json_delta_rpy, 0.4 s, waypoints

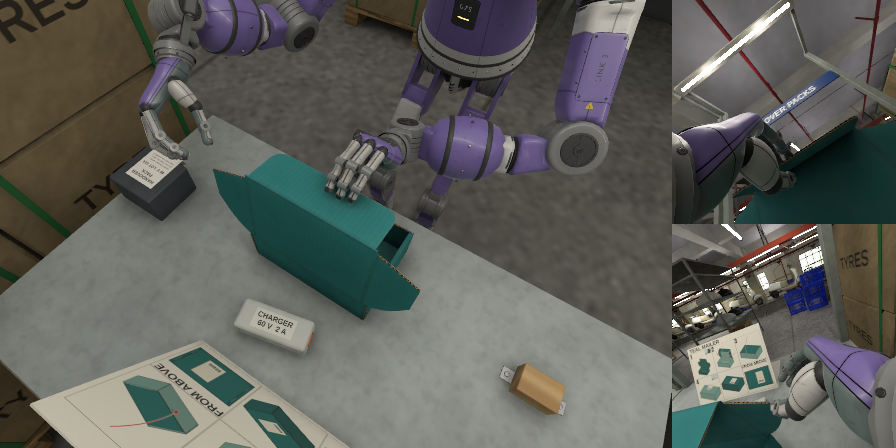R 612 -221 250, 21 79 -57, 97 -25 0, 28, tips 15 25 125, 21 68 125, 4 69 125, -12 69 121. L 552 22 241, 98 0 -20, -20 -1 -98, 15, tips 16 -30 124, 25 -60 126, 5 -60 125, -13 -59 121. Base. Camera 836 194 702, -43 -27 -86, -55 83 2

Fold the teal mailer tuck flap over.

{"right": {"position": {"x": 0.5, "y": -0.5, "z": -0.1}, "thumb": {"thumb_x": 0.1, "thumb_y": 0.0, "thumb_z": 0.0}, "index": {"index_x": 0.0, "index_y": 0.1, "index_z": 0.0}, "middle": {"middle_x": 0.0, "middle_y": 0.1, "middle_z": 0.0}, "ring": {"ring_x": 0.0, "ring_y": 0.2, "ring_z": 0.0}}, "left": {"position": {"x": 10.4, "y": 0.4, "z": -22.2}, "rotation": {"roll": 0.2, "pitch": 0.5, "yaw": 0.1}, "grip": 0.32, "thumb": {"thumb_x": -0.1, "thumb_y": 2.4, "thumb_z": 0.0}, "index": {"index_x": -6.0, "index_y": -13.8, "index_z": -2.5}, "middle": {"middle_x": -2.2, "middle_y": -12.9, "middle_z": -1.2}, "ring": {"ring_x": 0.0, "ring_y": -9.4, "ring_z": 0.1}}, "base": {"forward": -0.1, "left": 0.0, "turn_left": 0.0}}
